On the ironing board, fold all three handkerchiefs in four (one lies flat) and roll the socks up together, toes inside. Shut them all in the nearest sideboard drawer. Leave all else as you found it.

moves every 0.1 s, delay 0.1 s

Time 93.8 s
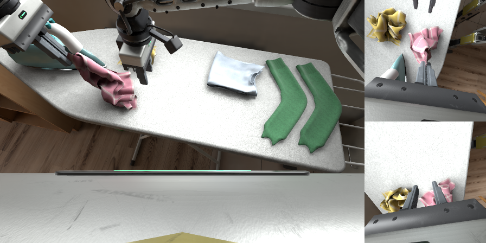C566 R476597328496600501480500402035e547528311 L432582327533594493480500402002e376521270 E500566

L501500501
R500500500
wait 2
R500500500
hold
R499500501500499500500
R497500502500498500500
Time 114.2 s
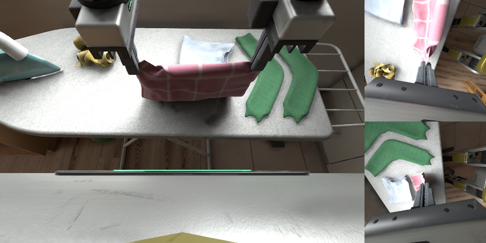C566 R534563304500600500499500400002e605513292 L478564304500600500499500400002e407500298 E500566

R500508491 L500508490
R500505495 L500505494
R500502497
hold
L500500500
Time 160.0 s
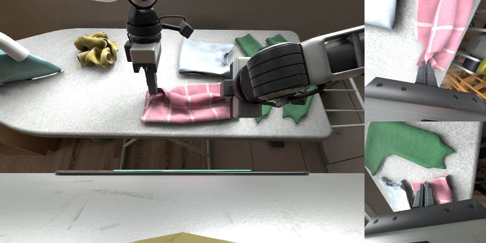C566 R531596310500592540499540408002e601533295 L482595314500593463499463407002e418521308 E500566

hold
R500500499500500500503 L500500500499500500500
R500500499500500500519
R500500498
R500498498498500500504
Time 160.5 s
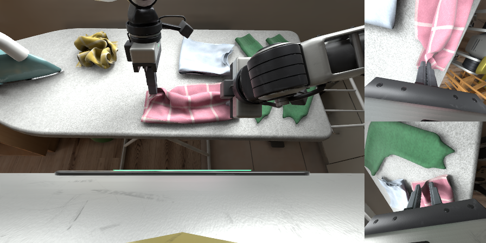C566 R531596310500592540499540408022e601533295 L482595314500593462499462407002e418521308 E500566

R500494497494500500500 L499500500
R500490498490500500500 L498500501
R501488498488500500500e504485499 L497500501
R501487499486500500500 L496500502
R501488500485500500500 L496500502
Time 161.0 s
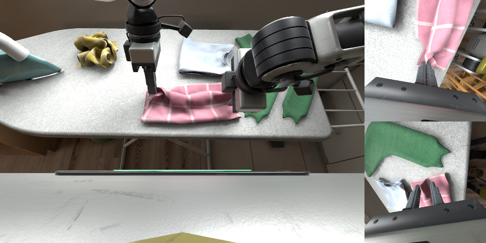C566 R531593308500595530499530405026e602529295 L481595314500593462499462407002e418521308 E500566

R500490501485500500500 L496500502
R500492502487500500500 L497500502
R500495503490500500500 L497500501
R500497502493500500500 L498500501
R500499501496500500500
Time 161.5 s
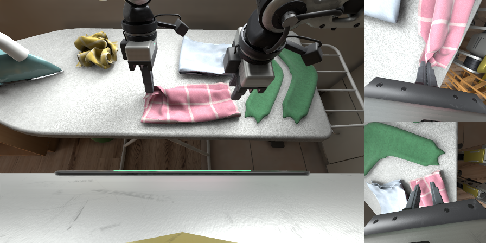C566 R531587309500600504499504400026e602525295 L479595315500593462499462407002e417521308 E500566

hold
hold
hold
hold
L500500501498500500500
L500501503497500500500
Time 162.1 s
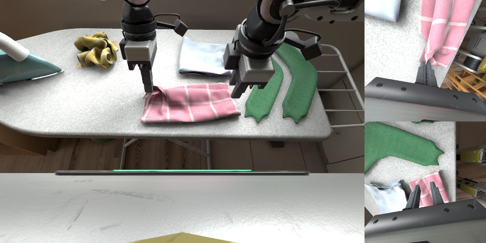C566 R531587309500600500499500400026e602525295 L479595315500592462499462408002e417521308 E500566

L501502504496500500500
L501502503495500500500
L501501503495500500500
L501501503496500500500
hold
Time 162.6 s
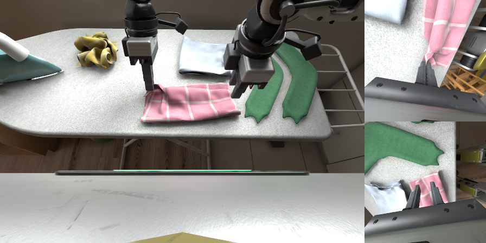C566 R531587309500600500499500400026e602525295 L479596317499589455499455411002e419524309 E500566

L500501501
hold
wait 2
L500500500500500500510
L500500500499500500505
hold
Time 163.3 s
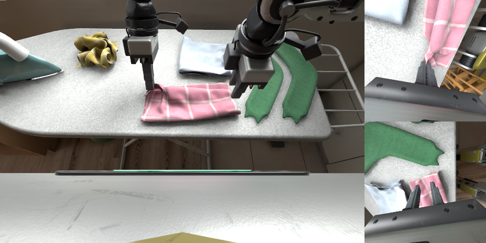C566 R531587309500600500499500400026e602525295 L479596317499589454499454411012e420525309 E500566

L500499500500500500508
hold
hold
L500500501500500500511
L500499501
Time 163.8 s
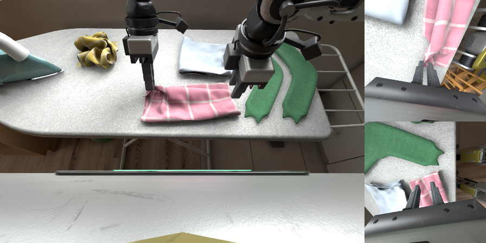C566 R531587309500600500499500400026e602525295 L479596317499588453499453412011e420525309 E500566

L500498501501500500509
L500497501
L500495501505500500500
L500491501511500500500e491483496
L500488501515499500503
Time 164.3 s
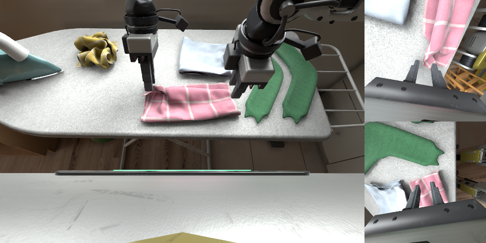C566 R531587309500600500499500400026e602525295 L479594318499590456499456410031e419523309 E500566

L499487500515499500500
L499488496515500500500
L499490491515500500500
L499491487514500500503
L499492485513500500500
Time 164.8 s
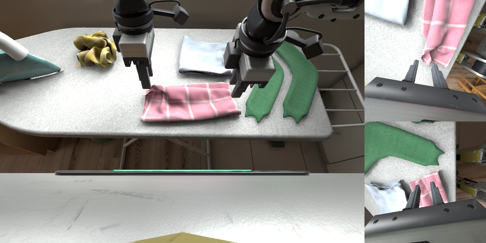C566 R531586309500600500499500400026e602525295 L479588316500599483499483401034e413513305 E500566

L499494486510500500500e494486494
L500496489506500500500
L500498494503500500500
hold
hold
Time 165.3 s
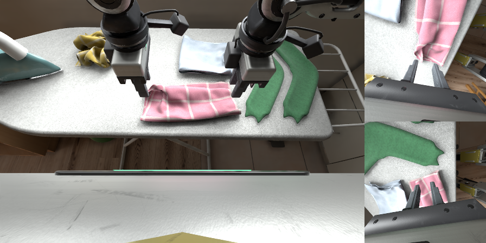C566 R531586309500600500499500400026e602525295 L479584310500600499499499400037e410507303 E500566

hold
L500501500
R500501500e500495500 Le502498502
L500501500
Re499492500 Le503494503
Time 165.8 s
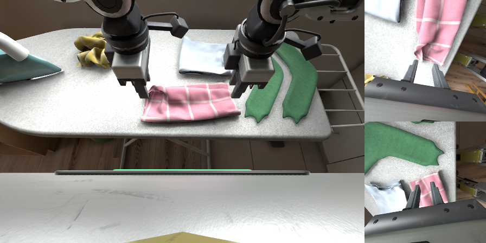C566 R531588309500600500499500400026e602526295 L478586310500600499499499400037e410508303 E500566

Re499491500 Le503491504
Re499489500 Le504490504
Re499491500 Le503492503
R500500500e499493500 L500500500e502493502
Re500494500 L500499500e502495502
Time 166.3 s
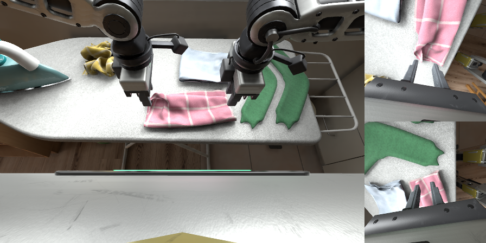C566 R531597309500600500499500400026e601530295 L478595310500600499499499400037e412513305 E500566

R500499500 L500499500
hold
hold
hold
hold
hold
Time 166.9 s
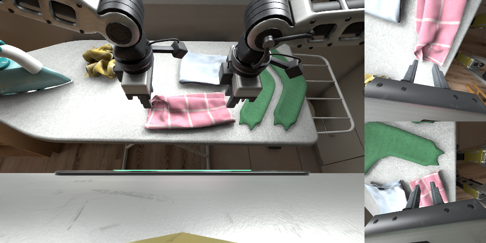C566 R531598309500600500499500400026e601530295 L478597310500600499499499400037e412514305 E500566

R500501501
R500502503500500500504
R499504505
R498506507
R497508508500500500503
R497509508500500500506
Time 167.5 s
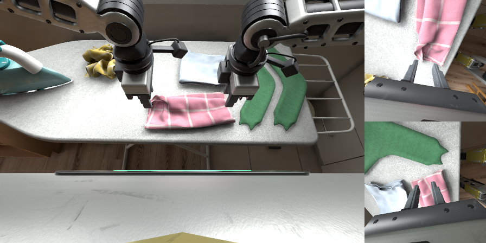C566 R531601312500600500499500400033e600531296 L478597310500600499499499400037e412514305 E500566

R498510506
R499510504
R500510502
R500511501
R500511501
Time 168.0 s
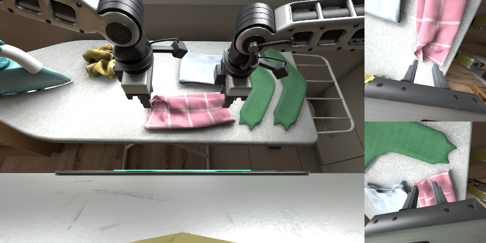C566 R530606314500600500499500400036e598534297 L478597310500600499499499400037e412514305 E500566

R500509501
R500506500
R500504500
R500502500
hold
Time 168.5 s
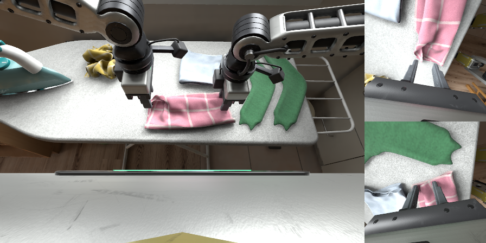C566 R530610314500600500499500400036e598536297 L478597310500600499499499400037e412514305 E500566

hold
R500500500499500500497
hold
R500500500500500500493
hold
hold
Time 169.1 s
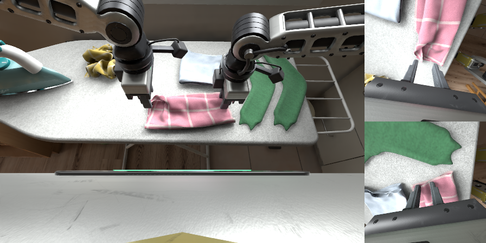C566 R530610314500600500499500400025e598536297 L478597310500600499499499400037e412514305 E500566

hold
R500500500500500500492
hold
hold
hold
R500500500500500500492
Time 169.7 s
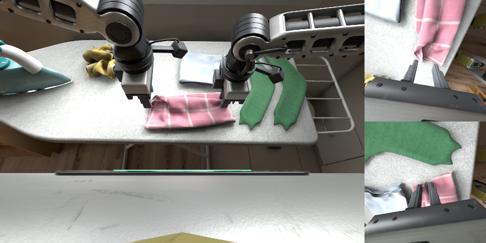C566 R530610314500600500499500400017e598536297 L478597310500600499499499400037e412514305 E500566

hold
hold
hold
R500500500500500500497
hold
hold
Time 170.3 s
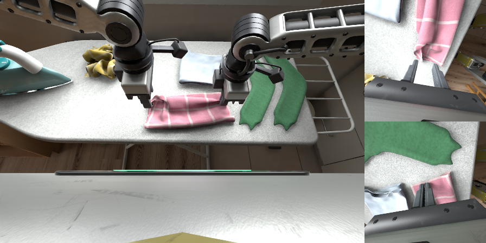C566 R530610314500600500499500400002e598536297 L478597310500600499499499400037e412514305 E500566

hold
R500500500500500500495
hold
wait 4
R500499499502500500500
R500498498504500500500
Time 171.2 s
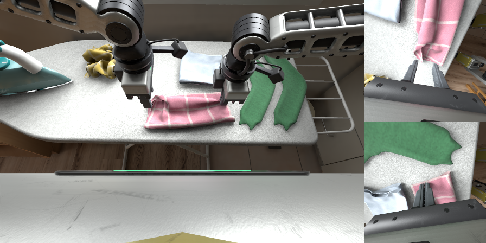C566 R530610314500600500499500400002e598536297 L478597310500600499499499400037e412514305 E500566

R500495497507500500500
R500493497509500500500
R500492496512500500500
R500492495514500500500
R501493494515500500500
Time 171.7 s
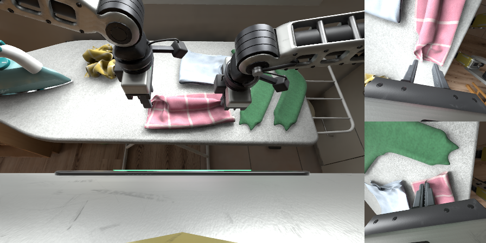C566 R530607312500599517499517401002e600535296 L478597310500600499499499400037e412514305 E500566

R501494494515500500500
R501495495515500500500
R501495495515500499500e497504502
R500496495515500500500
R500498495515500500500
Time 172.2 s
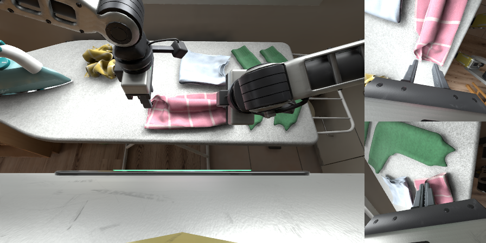C566 R531603310501590544500544410002e600537295 L478597310500600499499499400037e412514305 E500566

R501503495512500500500
R501507496508500500500
R501509495505500500500
R500508494503500500500
R500506493502500500500e496504502
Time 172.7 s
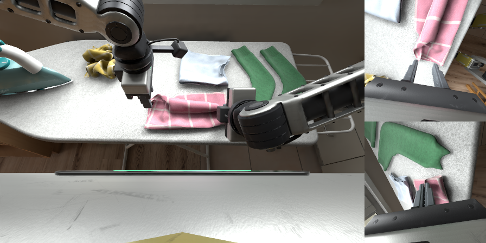C566 R531605307500582558499558418002e598543295 L478597310500600499499499400037e412514305 E500566

R501504492e495501503
R501502494e496499503
R500501496e497498503
hold
R500500500
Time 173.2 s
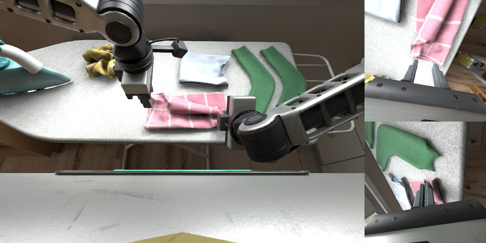C566 R531608304500581559499559419002e596544296 L478597310500600499499499400037e412514305 E500566

hold
hold
R500500500500500500510
R500500500500500500508
R500500500499500500500
R500499500499500500509
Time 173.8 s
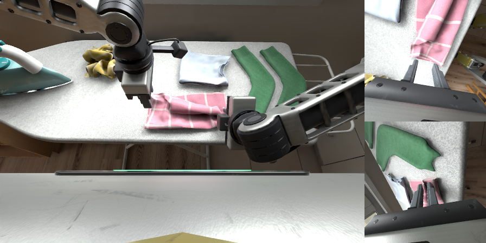C566 R531608304500581559499559419010e596544296 L478597310500600499499499400037e412514305 E500566

R500498500499500500500
R500498499498500500504
R500497499496500500500
R500496499492500500500
R500493499489500500500
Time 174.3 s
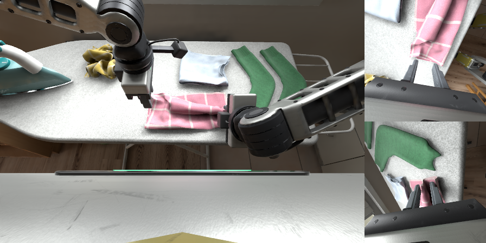C566 R531606303500584554499554416025e597542296 L478597310500600499499499400037e412514305 E500566

R500491499487500500500
R500491499485500500500
R500492499485500500500
R500493499485500500500
R500494500485500500500
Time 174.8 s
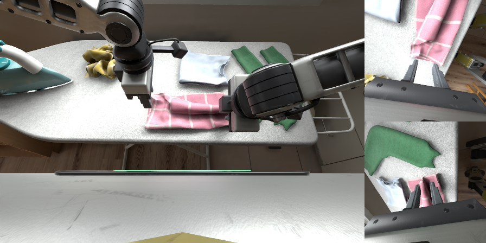C566 R531602303500595532499532405025e600534295 L478597310500600499499499400037e412514305 E500566

R499496501485500500500
R499497501486500500500
R499497502487500500500
R499497502489500500500
R499499501492500500500
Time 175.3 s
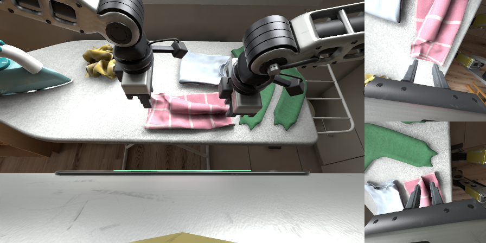C566 R531600304500600506499506400025e601530295 L478597310500600499499499400037e412514305 E500566

R499500501495500500500
R500500500
hold
hold
hold
R500501500500500500503
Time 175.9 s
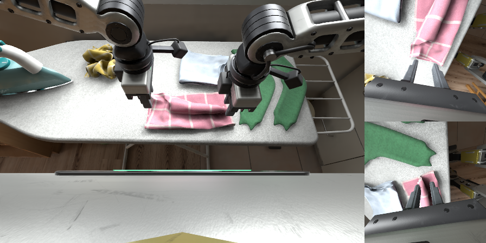C566 R530600304500600500499500400025e601530296 L478597310500600499499499400037e412514305 E500566

R500501501
R500502502500500500503
R500503503
R500505503
R500505502
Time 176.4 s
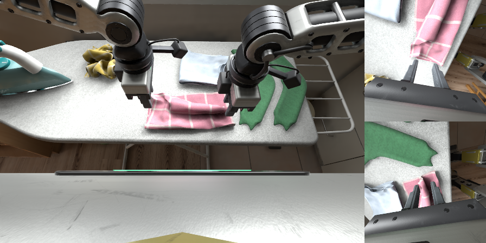C566 R530600305500600500499500400029e601531296 L478597310500600499499499400037e412514305 E500566

R499505502500500500504
R499505502
R500506502
R500506501
R500506500
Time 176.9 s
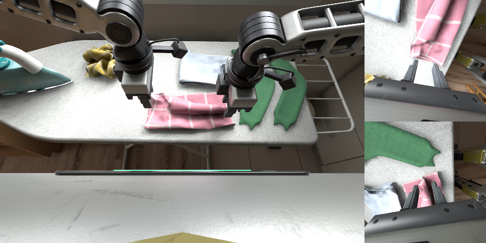C566 R530604306500600500499500400033e600532296 L478597310500600499499499400037e412514305 E500566

R500506500
R500505499500500500503
R500505498
R500505497
R500505497e499499501
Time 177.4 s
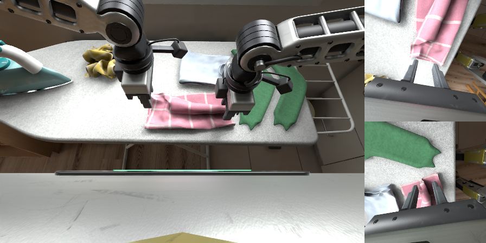C566 R530607305500600500499500400036e600534296 L478597310500600499499499400037e412514305 E500566

R500504496
R499504496
R500504496500500500497
R500504496500500500509
R500505497
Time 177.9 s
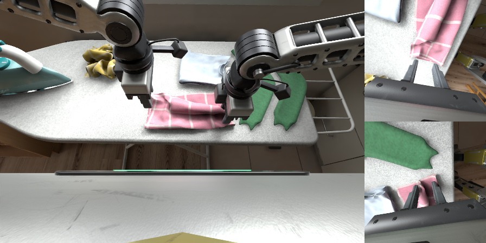C566 R530609303500600500499500400033e599534296 L478597310500600499499499400037e412514305 E500566

R500505499
R500505500
R500505500
R500500500
hold
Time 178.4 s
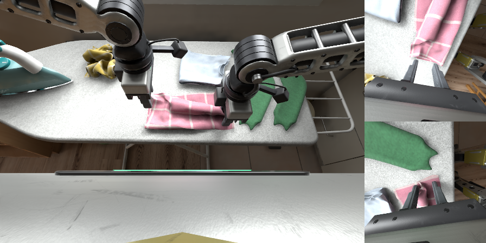C566 R530611303500600500499500400035e599535296 L478597310500600499499499400037e412514305 E500566

hold
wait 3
R500499500
R500498501500500500497
R501496502
R501494502
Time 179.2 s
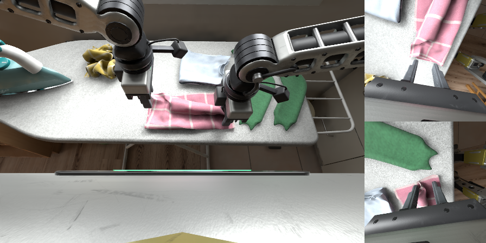C566 R530610303500600500499500400032e599535296 L478597310500600499499499400037e412514305 E500566

R500492501
R500492501
R501492500
R501492499
R501493498
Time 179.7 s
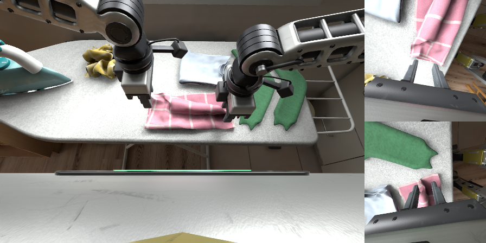C566 R531606303500600500499500400032e600533296 L478597310500600499499499400037e412514305 E500566

R500494497
R500495497
R500497498
hold
hold
